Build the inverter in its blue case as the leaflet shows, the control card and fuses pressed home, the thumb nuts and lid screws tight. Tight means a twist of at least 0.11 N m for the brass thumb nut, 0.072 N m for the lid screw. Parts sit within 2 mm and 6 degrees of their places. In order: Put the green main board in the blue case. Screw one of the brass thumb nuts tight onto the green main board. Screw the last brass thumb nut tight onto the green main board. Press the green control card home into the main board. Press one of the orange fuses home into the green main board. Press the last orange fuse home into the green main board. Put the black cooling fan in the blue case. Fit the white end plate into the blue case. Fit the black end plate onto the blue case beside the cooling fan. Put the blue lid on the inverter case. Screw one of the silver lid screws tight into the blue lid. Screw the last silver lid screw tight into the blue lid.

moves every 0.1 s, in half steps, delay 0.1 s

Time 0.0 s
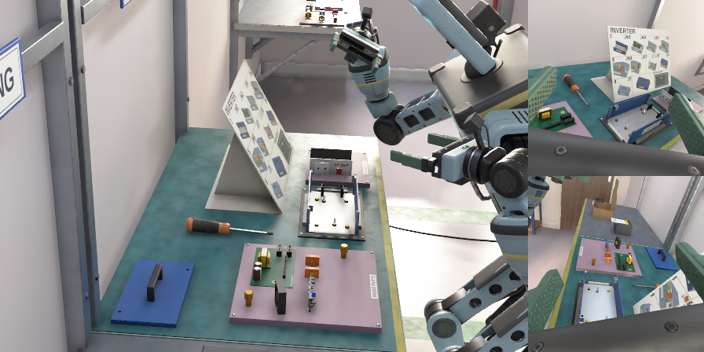C523 R560632746482507402411457513110e600698808 L575634606429509570570498571110e643700563

hold
B501503497
B504510490
B508517483
B510521480
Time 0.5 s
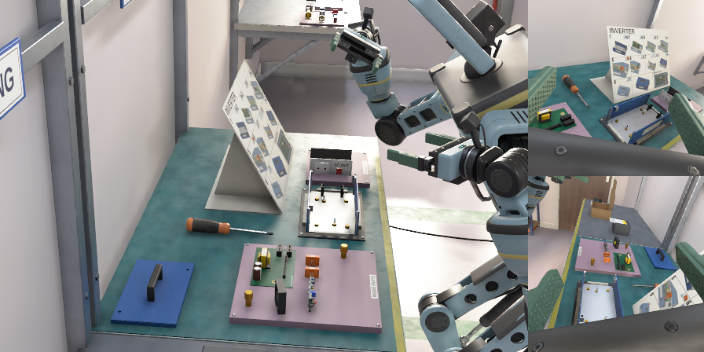C523 R560632746479507402411457516110e602698805 L572633605431509572572498570110e638700560

B510520481
B506513487
hold
hold
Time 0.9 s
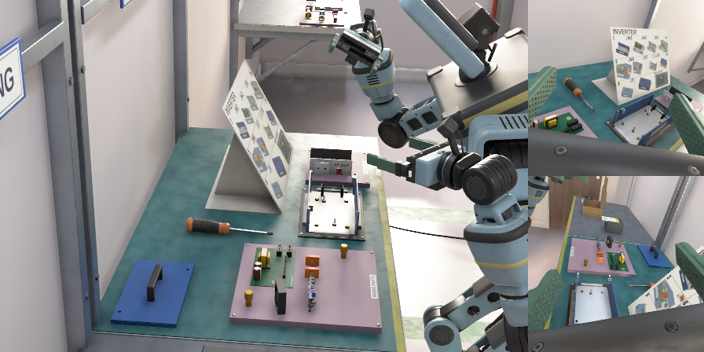C523 R559632743476507403412457519110e603698802 L565634602434509574575498567110e630700554

hold
hold
hold
hold
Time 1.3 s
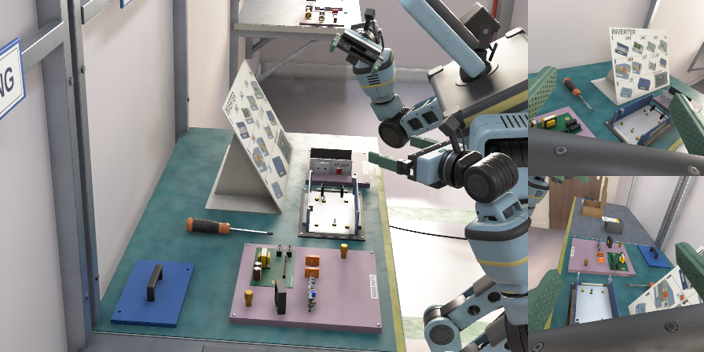C523 R559632743476507403412457519110e603698802 L565634603434509574574498567110e630700555

hold
R498504506500504487500 L472506506
R495508509500508474500 L441512511497500500500
R493514515501512462500 L418514518
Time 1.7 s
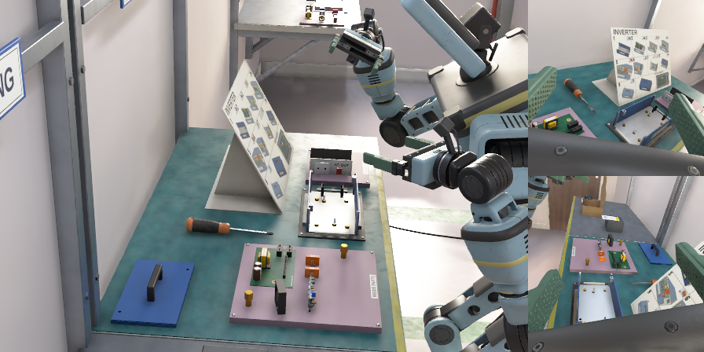C523 R559632744474509404409465522110e605697804 L559635604434509574575499567110e629699554

R493516518501514454500 L404516522496500502500
R493518518501514452500 L398520523496500502500
R490518518501516452500 L396520523496500502500
R490520518501516452500 L394520522496500502500
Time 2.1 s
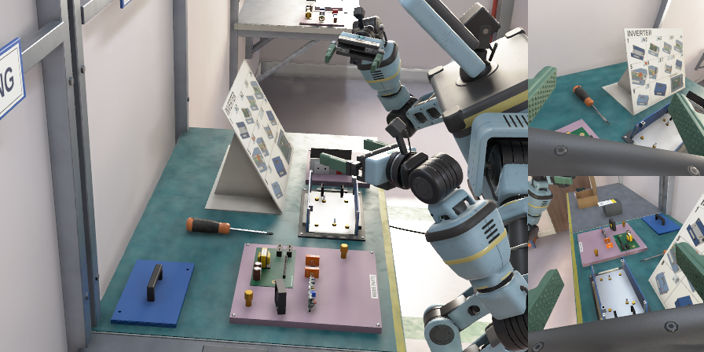C523 R557636748469520407405499532110e612691812 L538639609435510575575501566110e622690549

R492520519500516453500 L397520521496498499500
R493520518498516455500 L408522517492492491500
R493520518500516456500e519474521 L422524513488484483500e465414474
R493522518502516457500 L447522505486476476500e471420481
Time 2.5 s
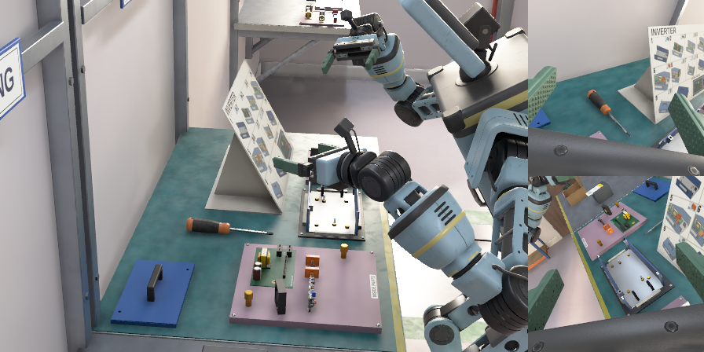C523 R555641752467531411415531543110e617685818 L518644613432519571572500569110e613674543

R490526518500518456500 L473520498484470469500e481424485
R490528518500518453500 L497518495482468465500e483430489
R489532520500520453500 L512516489482466465500e474458500
R486534520501522454500 L521514487482466465500e461482509
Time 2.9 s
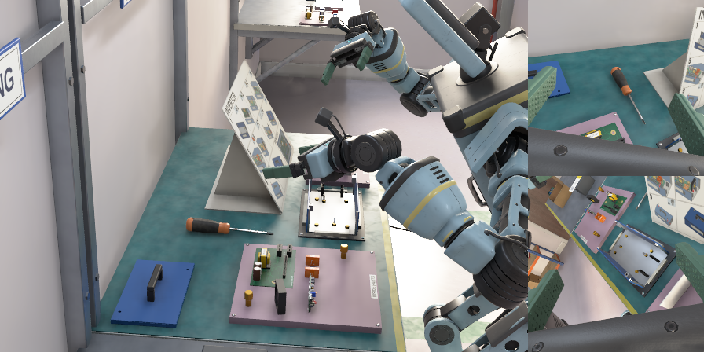C523 R553647756468543416437557553110e621678822 L516648612426544550554494584110e608661541

R483538520503522456500 L526514488485468464500
R482544519503524456500 L533514488485468464500
R478550518502528457500 L539512488484468463500
R478554518503528458500 L541510487484468463500e445478522
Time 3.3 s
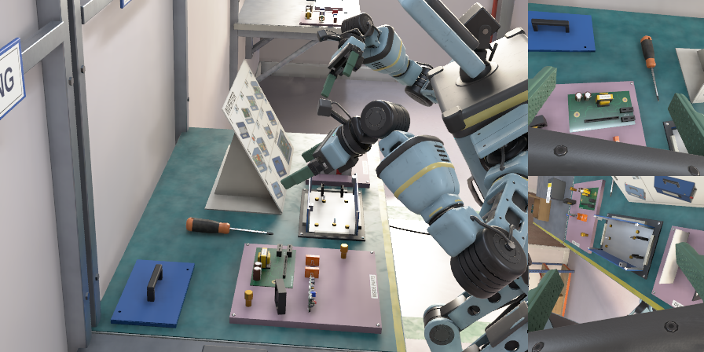C523 R549656760469554422470572562110e624672825 L523651609431568526529493595110e597660545

R478554518505528460500 L543510486484468463500e451468522
R479548516502524466500 L540508486486472470500e461470519
R484538513502520473500 L532506490488480477500e475474511
R489522507503512484500 L519504495493488484500e489476504
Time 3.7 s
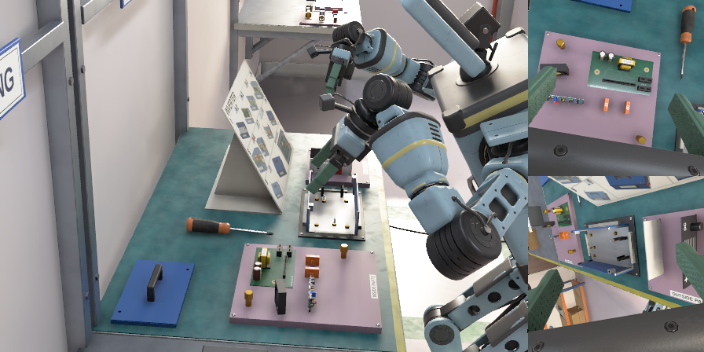C523 R545667763471564428501575566110e624670825 L531653606445583505509499600110e589653549

R496508502 L508500496e496488502
R500502500
R500500500500500500500
L499500502500500500460
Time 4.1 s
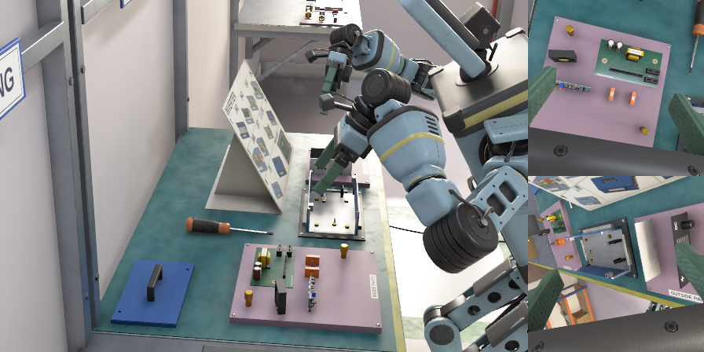C523 R544667764471565430504574567110e623670825 L532653606447585503506500600110e589652549

L492518506500500500460e504498498
L481540513500500497460e505498497
L471562520499500494460e495512503
L464578525501500493464e483532512
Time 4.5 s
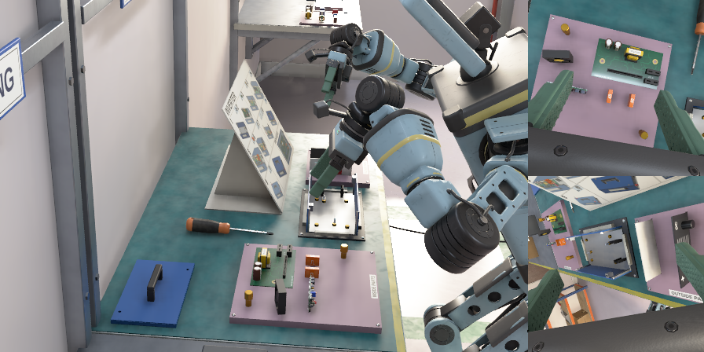C523 R544667764471565430504574567110e623669825 L528660608449586503506500600066e589652549

L460588529501500493500e478538518
L460588529498500493500
L461586528498500493500
L463588529501500493500
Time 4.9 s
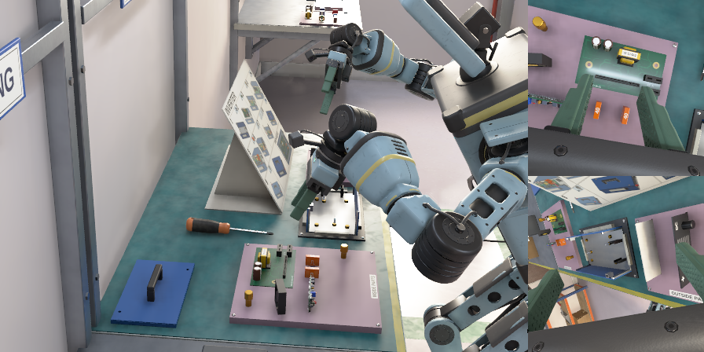C523 R544667764471565430504574567110e623670825 L520679615455589503506500600044e583661554

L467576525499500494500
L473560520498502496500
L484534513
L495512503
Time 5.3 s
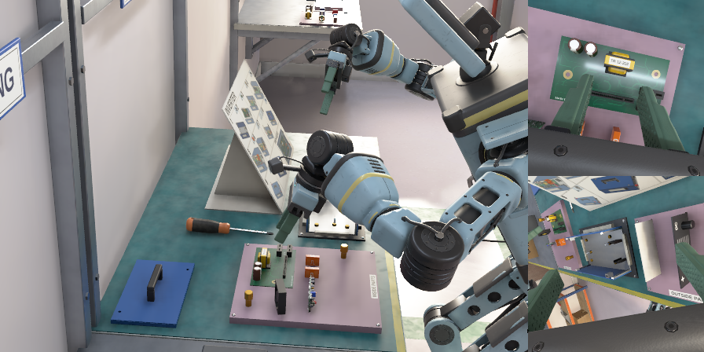C523 R544668764471565430504574567110e623670825 L514692619458591502507500600044e580667558

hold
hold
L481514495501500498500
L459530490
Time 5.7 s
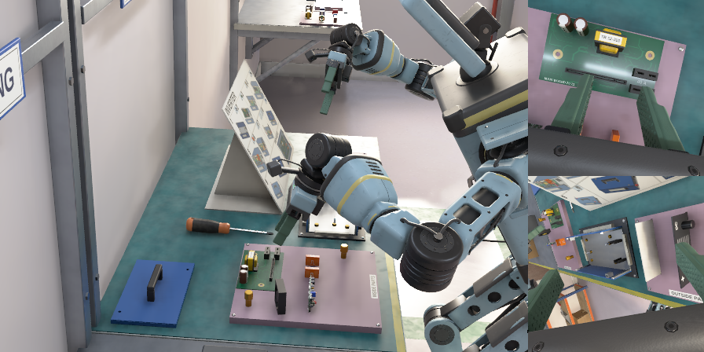C523 R544667764471565430504574567110e623670825 L513694619458591503507500600044e580667558

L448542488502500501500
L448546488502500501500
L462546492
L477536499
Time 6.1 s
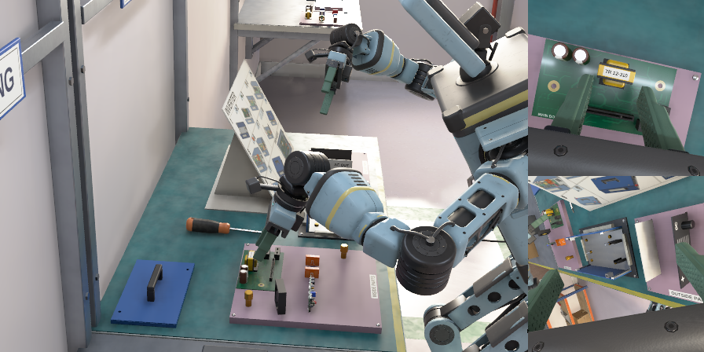C523 R544668764471565430504574567110e623670825 L502703616458591504507499600044e578671561

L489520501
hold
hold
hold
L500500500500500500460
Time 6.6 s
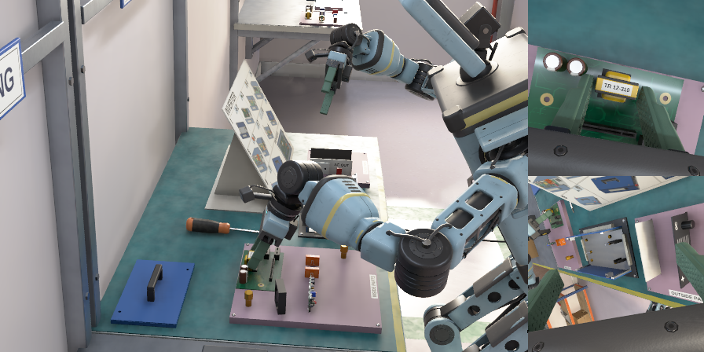C523 R544667764471565430504574567110e623670825 L501706616458591504507499600044e578672562

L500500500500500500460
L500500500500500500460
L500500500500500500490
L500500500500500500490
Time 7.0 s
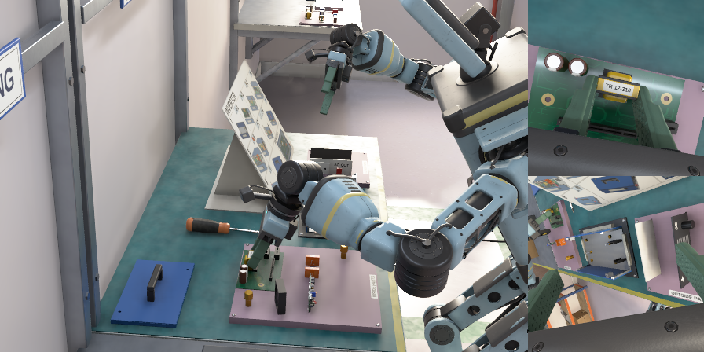C523 R544667764471565430504574567110e623670825 L501706616458591504507499600036e578672562

L500500500500500500490
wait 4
L502472501
L502444504
L510422519e482470506
L524420538e477470512
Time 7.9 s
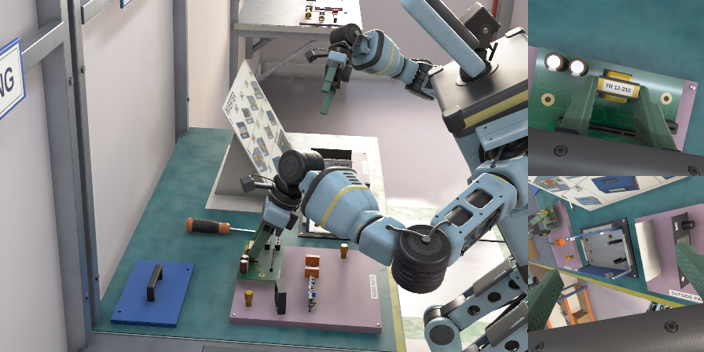C523 R544667764471565430504574567110e623670825 L502696618458591504507499600036e575668563

R502500501 L537444562e471480523
L548476583
L554496591
L554498591
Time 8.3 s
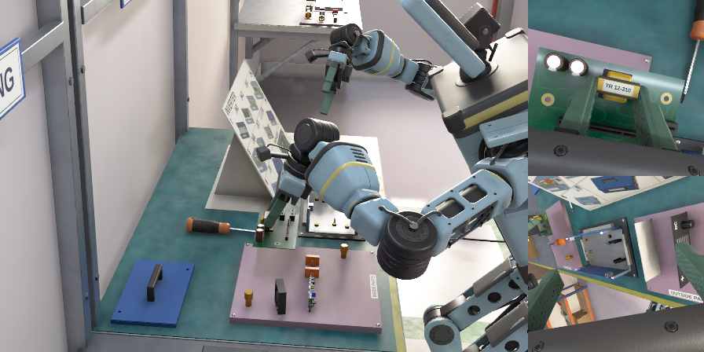C523 R544667764471565430504574567110e623670825 L512689634458591504507499600036e569667569

L556500593e462496552
L555502594e460470552
L553500593e459450549
L554500591500500500500e460442555
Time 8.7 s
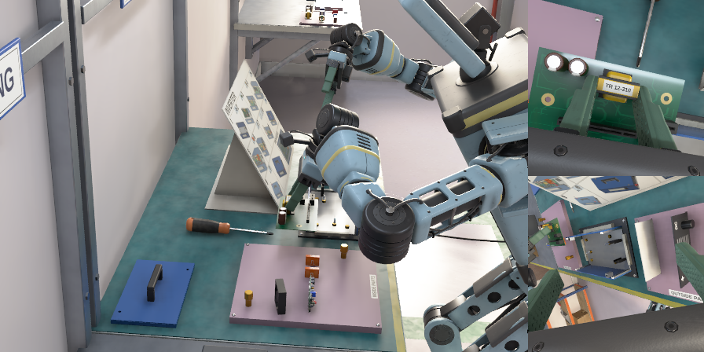C523 R544668764471565430504574567110e623670825 L523689654458591503507499600036e560661580

L554500591e461446569
L556502593e464450582
L554502591500500500500e468450585
L552500587e474456588
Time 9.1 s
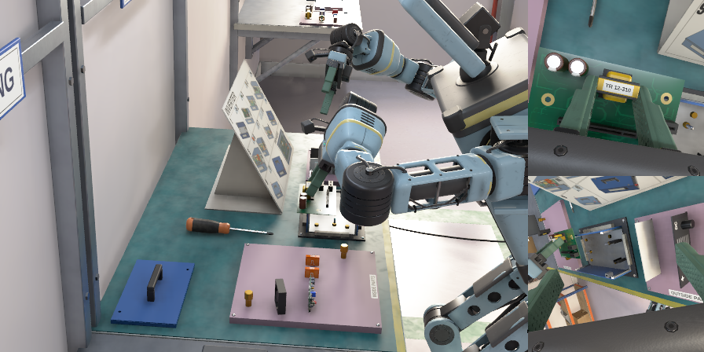C523 R544668764471565430504574567110e623670825 L535690674458591503506500600036e552650597

L546498577e482466581
L536500560500500500500e489466564
L520500532e496470536
hold
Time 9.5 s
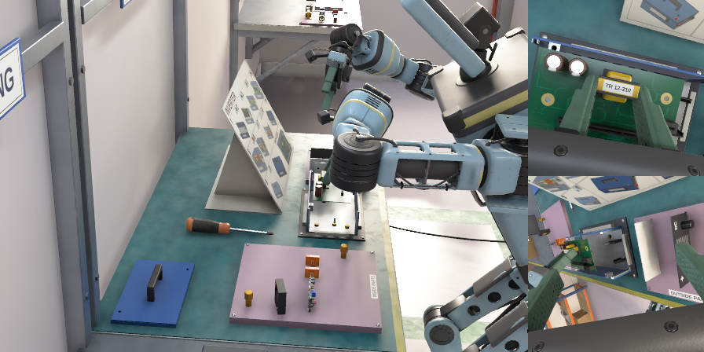C523 R544668764471565430504574567110e623670825 L543690687458591503506500600036e550643611

hold
hold
L502514501501500498500
L503530500
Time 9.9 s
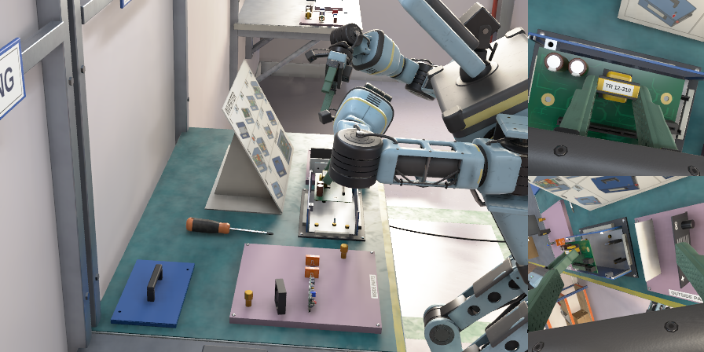C523 R544667764471565430504574567110e623670825 L543691687458591503506499600036e550643610

L501538498501500498500
L498540499
L500540500
L500532500
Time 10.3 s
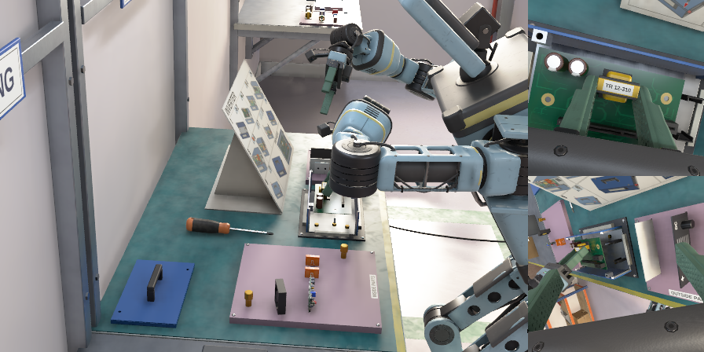C523 R544667764471565430504574567110e623670825 L543700687459591504506499600036e550649610

L500520500
hold
hold
hold
L500506500
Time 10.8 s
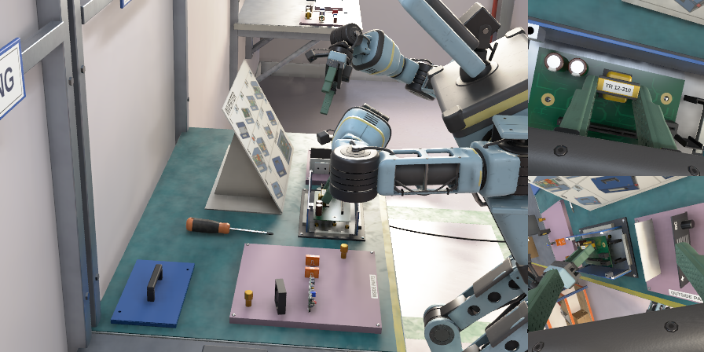C523 R544667764471565430504574567110e623670825 L543702687459591504506499600036e550651610

L500514500
L500520500
L500518500
L500510500
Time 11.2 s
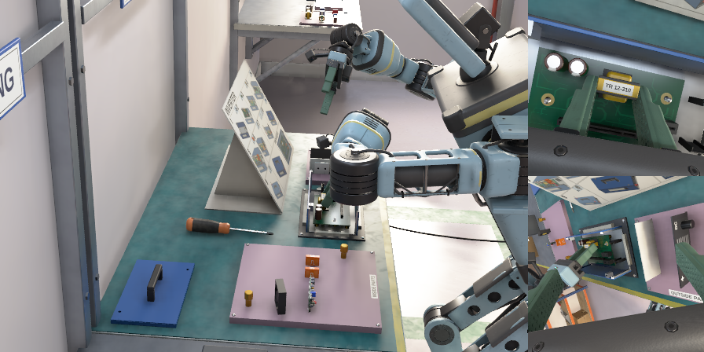C523 R544667764471565430504574567110e623670825 L543706687459591504506499600036e550653610

hold
L500502500
hold
L500504500501500498510
L500504500501500498507
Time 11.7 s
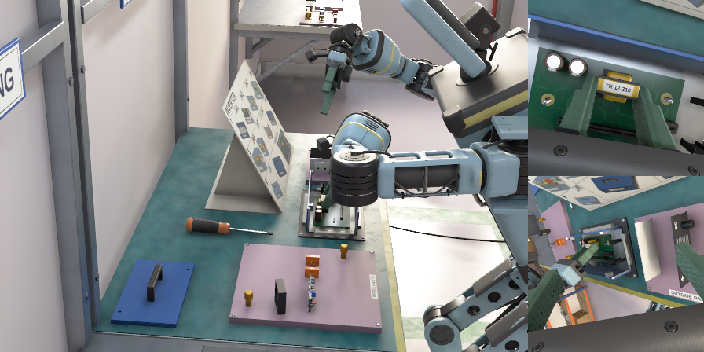C523 R544667764471565430504574567110e623670825 L543706687459591504506498600044e550653610

hold
hold
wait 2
L510474500
L518448497500498500494
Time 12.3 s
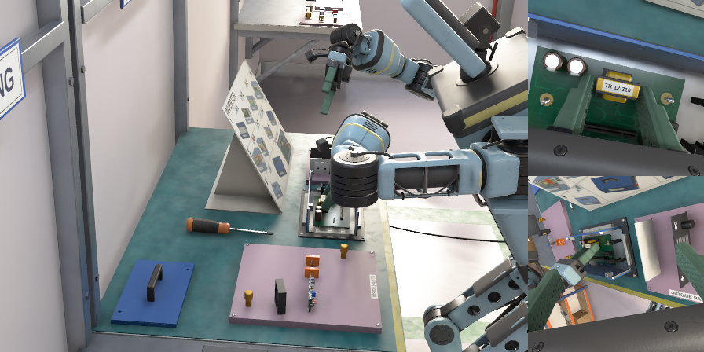C523 R544668764471565430504574567110e623670825 L544706687460591504506498600043e550652610

L507432482501492498500e502458488
L491434461503482497500
L472456433507466495500
L462486411509454492500
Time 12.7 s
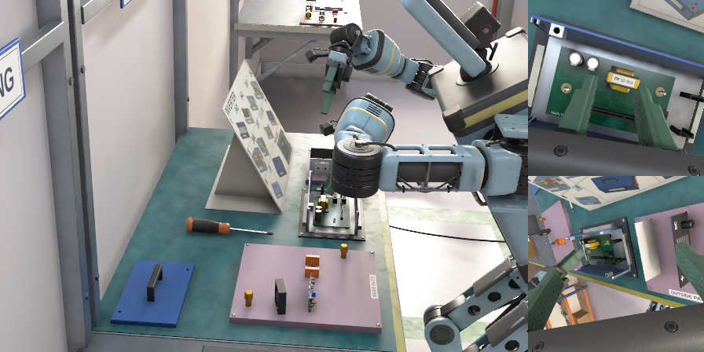C523 R544667764471565430504574567110e623669825 L544692681460592502496497600037e551646603

L456502402510450490500
L455502401510450490500
L456502402510450490500e533504419
L456500402509450492500
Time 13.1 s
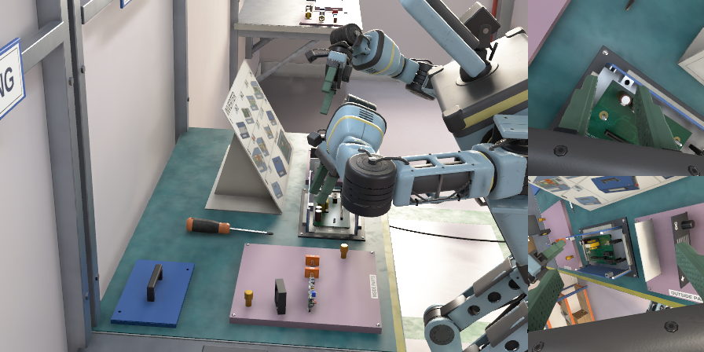C523 R544667764471565430504574567110e623670825 L534692660468595495460491591037e557648584

L456500402509450492500
L456500402509450492500
L458500403509450492500
L458500403509450492500
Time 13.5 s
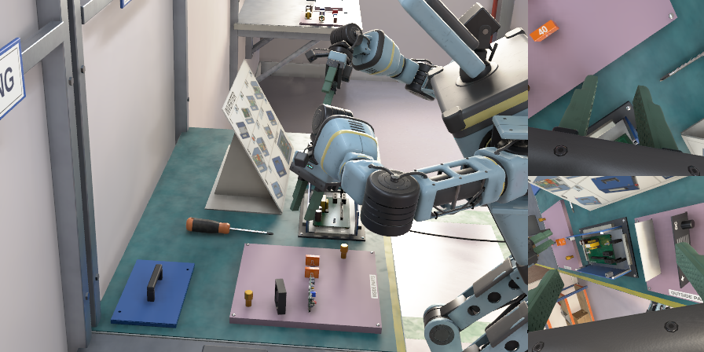C523 R544667764471565430504574567110e623670825 L525692639476597492428488569037e565649571

L458502403509450492500e533498460
L457502405509450492500
L457500405509450492500
L457500405509452492500
